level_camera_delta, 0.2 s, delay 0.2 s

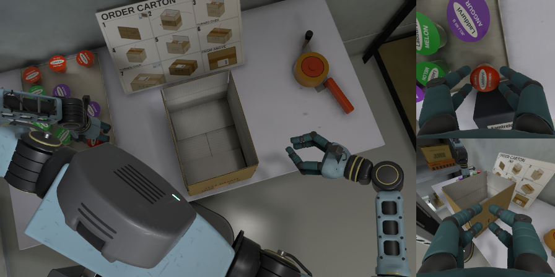R 216 959 229, -81 41 41, 45 0 89, 10, tips 19 -13 132, 19 13 131, -19 13 131, -19 -13 131. L -357 1194 327, 0 100 0, 100 0 -4, 48, tips 19 31 131, 19 -33 131, -19 -33 132, -19 33 132. Base. Camera 1250, 0 97 26, 100 0 0

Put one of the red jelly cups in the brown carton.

R500500500500500500501t500500500i500500500m500500500r500500500 L500521497500506501473t500487498i500517497m500518497r500482497 B500500500
